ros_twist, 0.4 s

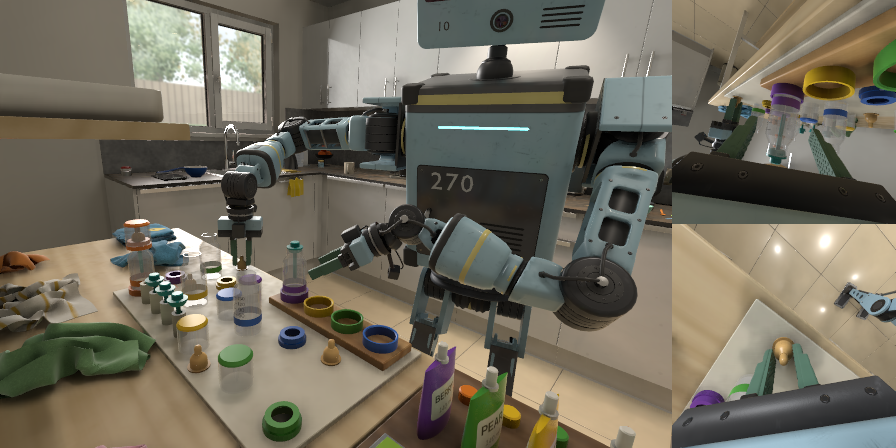R 252 -554 33, 0 -1 -100, -60 80 -1, 25. L 313 -257 104, 29 -81 -51, 95 33 1, 72. Base. Camera 907 128 380, -83 -49 -25, -51 86 3

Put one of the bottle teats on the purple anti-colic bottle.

right_twist: {linear: {x: 0.035, y: 0.101, z: 0.126}, angular: {x: 0.00, y: 0.00, z: 0.33}}
right_gripper: {position: 0.025}
left_twist: {linear: {x: 0.000, y: 0.000, z: 0.000}, angular: {x: 0.00, y: 0.00, z: 0.00}}
left_gripper: {position: 0.072}
cmd_vel: {linear: {x: 0.000, y: 0.000}, angular: {z: 0.000}}
